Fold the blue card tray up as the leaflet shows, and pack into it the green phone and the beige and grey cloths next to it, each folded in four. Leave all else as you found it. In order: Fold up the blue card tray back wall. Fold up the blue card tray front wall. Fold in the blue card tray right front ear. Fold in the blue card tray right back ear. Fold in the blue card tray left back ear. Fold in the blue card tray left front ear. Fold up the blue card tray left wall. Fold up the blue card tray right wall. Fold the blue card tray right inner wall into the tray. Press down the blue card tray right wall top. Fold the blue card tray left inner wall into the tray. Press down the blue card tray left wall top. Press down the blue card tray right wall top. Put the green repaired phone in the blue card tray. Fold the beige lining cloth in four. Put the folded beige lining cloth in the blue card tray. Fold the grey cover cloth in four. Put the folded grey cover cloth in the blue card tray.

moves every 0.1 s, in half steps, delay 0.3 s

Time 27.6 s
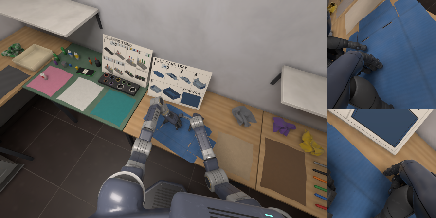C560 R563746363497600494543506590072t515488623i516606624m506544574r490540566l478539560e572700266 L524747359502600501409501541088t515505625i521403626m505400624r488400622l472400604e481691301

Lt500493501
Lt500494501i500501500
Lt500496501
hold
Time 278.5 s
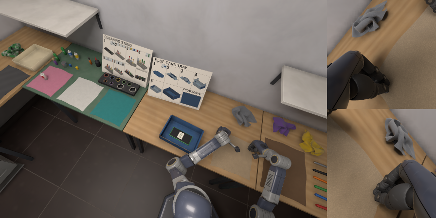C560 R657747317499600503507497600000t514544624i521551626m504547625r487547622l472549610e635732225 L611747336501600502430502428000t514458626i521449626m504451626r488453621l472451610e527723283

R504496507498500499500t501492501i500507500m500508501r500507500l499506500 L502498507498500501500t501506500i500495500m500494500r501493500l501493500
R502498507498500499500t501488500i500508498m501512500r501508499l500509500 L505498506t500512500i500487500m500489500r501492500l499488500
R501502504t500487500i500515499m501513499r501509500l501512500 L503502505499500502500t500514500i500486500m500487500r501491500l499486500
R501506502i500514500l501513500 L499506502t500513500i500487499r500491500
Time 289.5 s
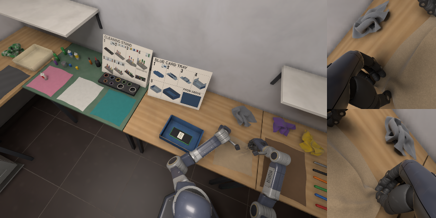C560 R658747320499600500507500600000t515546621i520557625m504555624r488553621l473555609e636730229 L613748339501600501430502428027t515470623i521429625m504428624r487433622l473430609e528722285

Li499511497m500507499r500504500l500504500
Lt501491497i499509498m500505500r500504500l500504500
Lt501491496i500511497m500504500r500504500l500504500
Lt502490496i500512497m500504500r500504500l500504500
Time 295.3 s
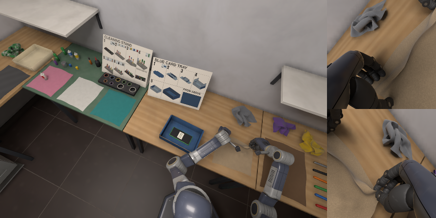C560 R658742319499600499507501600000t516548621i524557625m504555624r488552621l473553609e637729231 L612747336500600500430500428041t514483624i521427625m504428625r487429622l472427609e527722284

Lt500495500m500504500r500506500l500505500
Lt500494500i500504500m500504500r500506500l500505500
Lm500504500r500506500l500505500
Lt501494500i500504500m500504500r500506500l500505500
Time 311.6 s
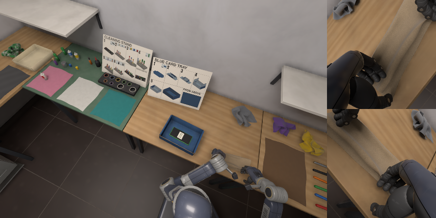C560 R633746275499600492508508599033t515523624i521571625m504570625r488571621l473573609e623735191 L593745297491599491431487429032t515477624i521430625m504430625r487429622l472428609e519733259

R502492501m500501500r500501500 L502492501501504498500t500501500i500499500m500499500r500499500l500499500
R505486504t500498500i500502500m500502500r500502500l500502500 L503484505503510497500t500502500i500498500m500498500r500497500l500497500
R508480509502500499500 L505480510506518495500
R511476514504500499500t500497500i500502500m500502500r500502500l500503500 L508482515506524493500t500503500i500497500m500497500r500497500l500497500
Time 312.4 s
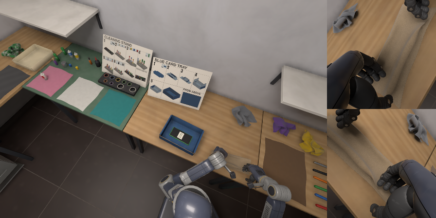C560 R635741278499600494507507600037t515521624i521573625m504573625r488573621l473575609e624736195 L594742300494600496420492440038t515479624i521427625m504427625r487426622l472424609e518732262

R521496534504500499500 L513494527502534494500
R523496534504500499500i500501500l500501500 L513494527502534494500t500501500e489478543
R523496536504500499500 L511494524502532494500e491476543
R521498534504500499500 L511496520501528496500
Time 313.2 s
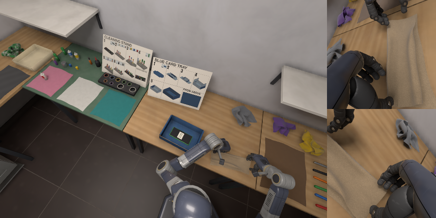C560 R645740293500600499507501600042t515518624i521575625m504575625r488575621l473578609e629736209 L600740311499600500401499485044t515482624i521424625m504424625r487424622l472422609e514724279

L499500498500500500500
hold
hold
R500500500500496500500 L499500498500502500500
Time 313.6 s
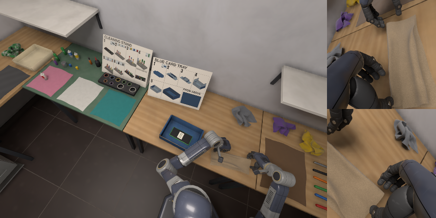C560 R646740295499600499507501600042t515518624i521575625m504575625r488575621l473578609e630735211 L601740313500600500401500490044t515482624i521424625m504424625r487424622l472422609e514723281

R498498499500490500500 L499502498500504500500
R498498499502482499500 L499504498500504500500
R498500501502474501500t500501500i500501500 L499504498500506500500
R497500503500470500500i500499500 L499504496500508500500
R497500503500468500500i500499500 L499504498500510500500t500499500
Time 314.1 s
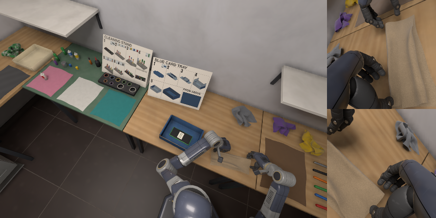C560 R645739295499600499502501600042t515518624i521575625m504575625r488575621l473578609e630735212 L600740313500600500400500491044t515482624i521424625m504424625r487424622l472422609e514723281

R497502503500466500500 L501504498500510500500i500501500m500501500
R497500503502466501500t500501500i500501500l500499500 L501504498500510500500r500501500
R495500503502466501500t501500500i500500501m500499500 L501504496500510500500
R495502503500466500500 L499504496500510500500t500499500l500501500
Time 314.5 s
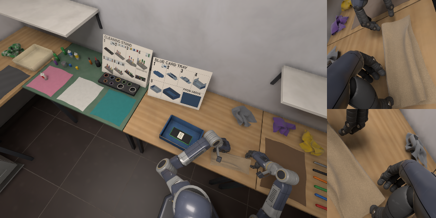C560 R645740296500600500478500598041t515519624i521575625m504575625r488575621l473578609e632735215 L600741312500600499400500498043t515482624i521424625m504424625r487424622l472422609e514723282

R495504503500466500500i500499500 L499504496500510500500t500500501
R495504503500466500500 L499506496500510500500t500499500
R495504503500466500500 L499506496500510500500t501500500m500501500
R497506503502468501500 L501506496500510500500t500500499
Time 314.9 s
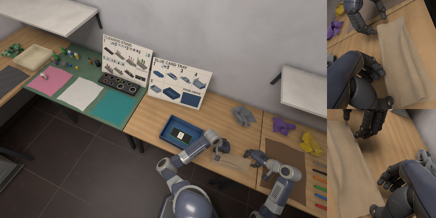C560 R644740297500600500453500588040t515519624i521575626m504574625r488575621l473577609e635733219 L601742312499600499400500506041t515481624i521425625m504425625r487424622l472422609e514722283

R495510503502470501500t499500500 L499504496500508500500
R495514503500474500500 L499502496500508500500i500501500r500501500
R496514501500480500500 L499502496500506500500
R496512499500486500500 L499502498500504500500t500500501
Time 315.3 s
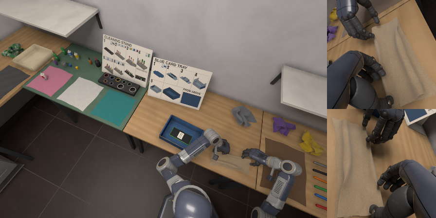C560 R643742298499600501432499574040t515519624i521574625m504574625r488575621l473577609e638732223 L601744311499600499401499513041t515481624i521425625m504425625r487424622l472423609e514722283

R499512498 L499508498
R501512498500498500500 L501514498
R501514498 L501516498
R498514499 L499516498
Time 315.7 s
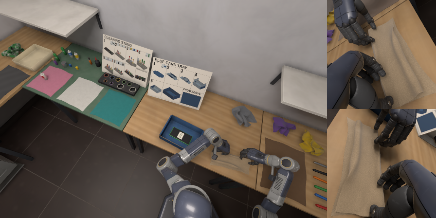C560 R642745298499600500423499564040t515519624i521574625m504574625r488575621l473577609e639731224 L601745311499600499401499517041t515481624i521426625m504426625r487425622l472423609e514721284

R498510499 L498510499
hold
Rt501500500 L500508500t500501500
hold
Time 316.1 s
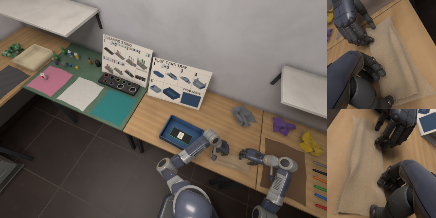C560 R642747298500600501423499563040t514519624i521574625m504574625r488575621l473577609e638731224 L601747311500600499401500517040t515480625i521426625m504426625r487425622l472423609e514722282

hold
Rt501501500r500494500l500494500 L500508500t500498500i500501500r500506500l500506500
R498508501t501507500i500497500m500498500 L502508499t501492499i500504500m500502500
Rt501513498i500494499m500497499 L504508499t501486497i500506499m500503499
R497508503t501515498i500493499m500497499r500498500 L504508499t501485497i500507499m500504499l501502500
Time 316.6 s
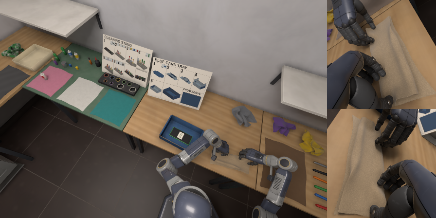C560 R642747298500600500423500563040t515519624i521574625m504574625r488574621l473576609e638731224 L601747311500600499401500517040t515480624i521426625m504426625r487426622l472424609e514722282

R495508503t501513498i500493499m500496500r500498500l500498500 L504508501t501489498i500507499m500504500r500502500l501503500
Rt501508498r500497500l500497500 L502508501t500494499m500503500r500502500
R496506501t501505499i499494499m500496500r500496500l499497500 L500506500t500496500i500506500m500503500r500503500l500503500
R496506501t500505499i499494499m501496499r500496500l499496500 L501506498t500497500i499506500m500503500r500503500l500503500
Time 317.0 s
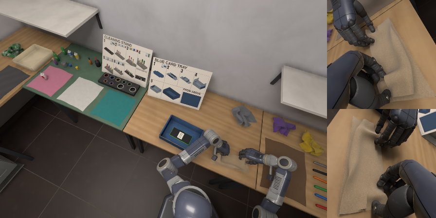C560 R642747299499600500422499563023t515531622i521569624m504571624r488569621l473571609e638731224 L602748311500600499402500517020t516466622i521431624m504430624r487431622l473429609e515722283

R496506501r500497500 L502506499t500497499i499506499m500503500r500504500l500504500
Ri500495500m500497500r500497500l500497500 L502508499t500496499i500506499m500503500r500504500l500504500
R498506501t500503500 L502508501i500506499m500503500l500503500
R498506501t501504499i500495499m500498500r500498500l500498500 L502506501r500502500l500502500
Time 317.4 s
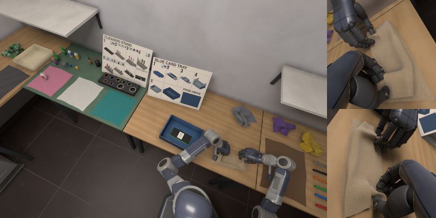C560 R641748300499600501422499563015t516536621i521565624m504567624r488565621l472567609e638731224 L603747310500600499402501517013t516462622i521434625m504434624r487435622l473433609e515722283

R496506501m500498500r500498500l500498500 Lt500498500m500502500r500502500l500502500
R496506501t501505499i500495499m500497500r500497500l500497500 L500506500t500498500i500504500m500502500r500502500l500502500
Rm500498500 L500506500t500497500r500502500l500502500
R498504499 Li500504499m500502500r500502500l500502500
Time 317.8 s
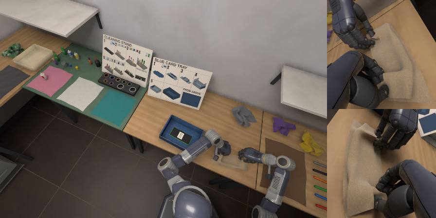C560 R640748300499600501422499563010t516538621i521562624m504563624r488562621l472564609e638731224 L604748310500600499402500517006t516459621i521439624m504437624r487439622l473437609e516722283

Rt500505499i500496499m500499500r500499500l500499500 L498506499t500497499i500504499m500502500r500502500l500502500
Rm500498500r500499500l500499500 Lt500497499i500505499m500502500r500502500l500502500
Ri500496499l500498500 Lm500502500r500502500
Rt500504499i499495499m500498500r500498500 Ll500501500
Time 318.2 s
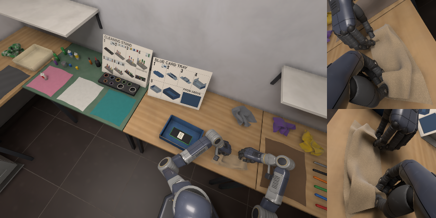C560 R640748301499600501422499563007t516540622i521560624m504561624r488559621l472561609e638731224 L604748310500600499402500517002t516457621i521441624m504439624r487441622l472440609e516722283

Rt500504499 Lt500497499m500502500l500501500
Rt500505499m500498500l500499500 Lt500496499r500501500l500501500
Ri500495499r500499500l500499500 Li499504499m500502500
Rt501511496i500491498m500496499r500499500 Lt501491497i499507498m500504499l500501500
Rt502514494i500489497m500495498r500498500l500498500 Lt502487494i499510497m500505498r500501500
R501504498t502514494i500489496 L496504501t502487494m500505498l500501500
Rt502513495i499488496m500496499l500498500 Lt502487494m501505498
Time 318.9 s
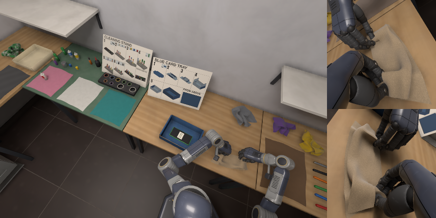C560 R640747301499600501422499563003t515541622i521559624m504559624r488557621l472559609e638731225 L604748310500600499402500517001t516457621i521441624m504440624r488444622l472442609e516722283

R499502498r500499500 L498502499r500501500
R499502496t502513495 Lt502487494i500511496m500506498l500501500
Rt502513494i500488496m501495498r500498500l500498500 Lm500506498
R501502496i500487496
R501498496t502514494 L498496499t502486494
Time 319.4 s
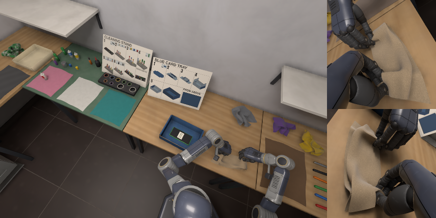C560 R640747301499600501422499563000t515544621i521558625m504558624r488555621l472557609e638731225 L604747310500600499402500517000t516456621i521441624m504441624r488445622l472443609e516722283

R499488496m500494498 L498486499
R501478498r500499500 L498478499r500501500
R501474498t502514494i498487495l500499500 L499476498
R501474498m500494498r500499500 L501474498i499511496
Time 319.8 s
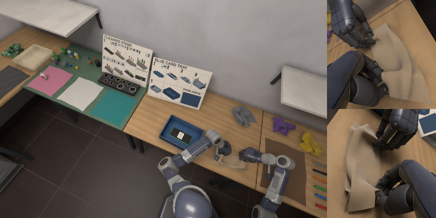C560 R640747301499600500422499563000t515545621i522558625m504558624r488553621l473555609e638731225 L604747310499600499402500517000t516456621i521442624m504441625r488445622l472443609e516722284

R500476500r500499500 L500474500e499486516
R498480499t503514494m501494498l500499500 L498480499e498488514
Rt503515494i500486495 L498490499
Rr500499500
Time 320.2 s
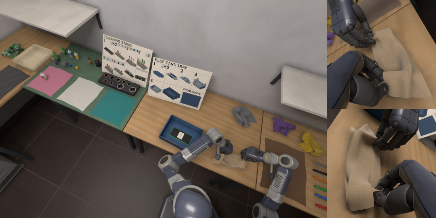C560 R640741301499600500423499563000t515545621i520558625m503556625r488552621l473554609e639730227 L604741310499600499402500517000t516456621i521442624m504441625r488446622l472443609e516720286

hold
Rm500493497l500499500 Ll500501500
Rt502516493r500499500
Ri499485494
hold
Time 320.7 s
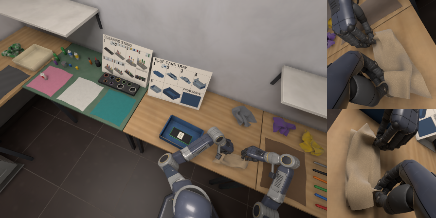C560 R640740301499600500423499563000t516545622i522558626m504555625r488551621l473553609e640730228 L604740310499600499402499517000t516456621i521442624m504441625r488446622l472444609e516719288

hold
Rl500499500
hold
R501498498
R501490496502500499500 L500490500505500497500
R500480494507502496500 L500480500507500496500m500506498
R498466491512502495500 L498466499512498495500
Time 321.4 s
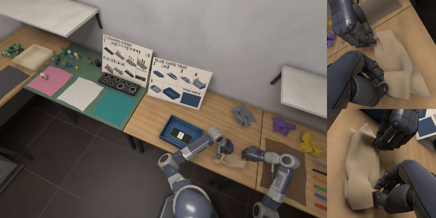C560 R640740301499600500423499563000t516546622i523558626m504554625r488550621l473552609e640730228 L604740310499600499402499517000t516456621i521442624m504441625r488446622l472444609e516719288

R498454491517502493500 L498454499517496493500
R498446493521504492500 L499444502522496490500i499512496
R498444493524504490500 L499440504522496490500t502486494
R498444493524504490500 L499442504522496490500
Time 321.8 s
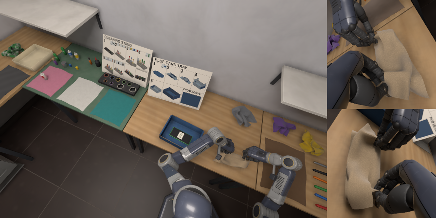C560 R640735300502600505423498564000t516546622i523558626m504554625r488550621l473552609e639730227 L604736311502600505401501517000t516456621i521442624m504442625r488446622l472444609e515719288

R499444496523504492500 L501446504522494488500t502485494r500501500
R501446498523504492500 L500446506522494488500
R500448500524504490500 L500448508522496488500i500512496e491490508
R500454500522504490500 L502454507522496488500t502485493m501507497l500501500
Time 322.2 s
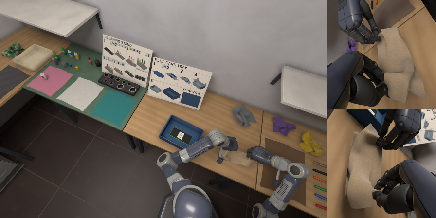C560 R640722299510596525425491565000t516546622i523558626m504554625r488550621l473552609e639730226 L604722313510597523401507514000t516456622i520442625m504442625r488446622l472444609e514717289

R501460502519504493500 L502460507519496491500t502484493
R501470502514502494500 L502470507514496494500i499513495r500501500
R501480502509502497500 L503480505510498495500
R500490500505502497500 L502490501
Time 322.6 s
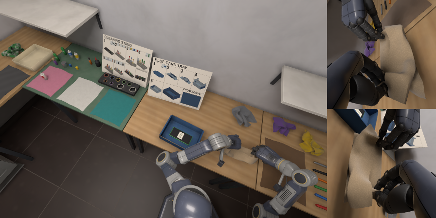C560 R640712300516591539426485566000t516546622i523558626m504554625r488550621l473552609e639730226 L605712315517591538402513512000t516456622i521442625m504441625r488447622l472445609e513716290

R501496498502500499500
hold
hold
hold
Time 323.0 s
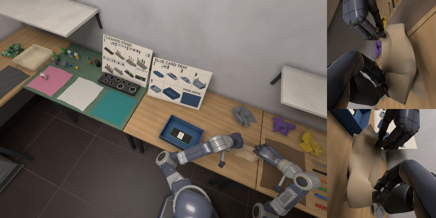C560 R640707301520587546426482565000t516546622i523558626m504554625r488550621l473552609e639730227 L606707317520587545402516512000t515456622i520442625m505441625r488448622l472445609e513716291

hold
R499500498
hold
R501500498
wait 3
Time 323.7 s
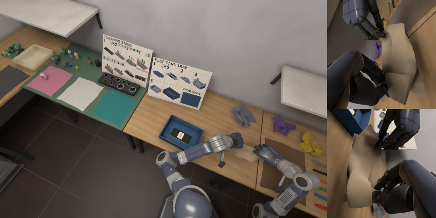C560 R641707301520587546426482565000t516546622i523558626m504554625r488550621l473552609e639730227 L606707317520587545402516512000t515456622i520442625m505441625r488448622l472445609e513716290

R500498500505500497500 L500498500505498497500
R503498503512500495500 L501498504512500495500
R505498506517500493500 L502498509519500491500
R505500510524500490500 L504498514524500489500
R506500514529500486500 L506498514529500488500
R508500515532500485500 L507500517531500486500
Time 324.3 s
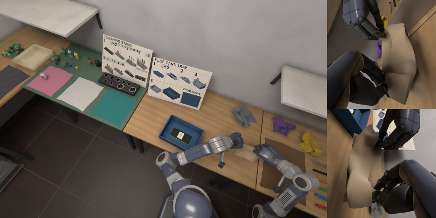C560 R641707302522583551426480564000t516546622i523558626m504554625r488550621l473552609e638732223 L606707318522584550402518513000t515456622i520442625m505441625r488448622l472445609e512718287

R509500517534500485500 L507500517534500485500
R509502517534500485500 L507500517534500485500
R509502517534500485500 L507500519534500485500
R509500517534500485500 L509500519534500485500e493522446
